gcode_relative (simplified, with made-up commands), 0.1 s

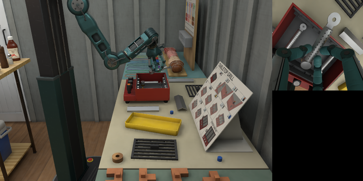R 455 227 164, 23 9 -97, 39 -92 1, 18, tips 0 -23 152, 13 7 149, -13 7 149. Base. Camera 692 -1187 627, -24 89 -39, 97 25 -3

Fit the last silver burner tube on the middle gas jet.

G91 G1 X-11.1 Y-11.3 Z-12.6 A-0.6 B4.3 C-1.7 S3.4
